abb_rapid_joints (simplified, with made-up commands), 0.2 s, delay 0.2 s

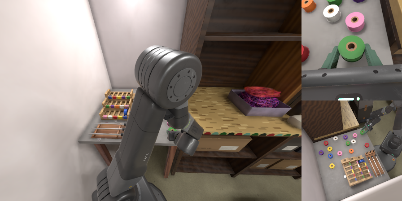R joints 96 31 109 74 47 -116, 160 -403 43, 67 -35 -65, -55 -83 -12, 55. Torso joints 469. Base. Camera -99 -51 618, 66 -45 -60, -56 -83 0
MoveAbsJ [95.7,31.3,108.6,74.3,47.1,-116.4], v10, fine, tool0;
g_MoveTo 55.0;
Set_torso [468.9];
Set_base [0.0,0.0,0.0];

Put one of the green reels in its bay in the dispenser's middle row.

MoveAbsJ [77.2,22.7,109.3,58.7,41.0,-73.6], v400, fine, tool0;
g_MoveTo 50.1;
Set_base [-0.1,0.0,0.0];
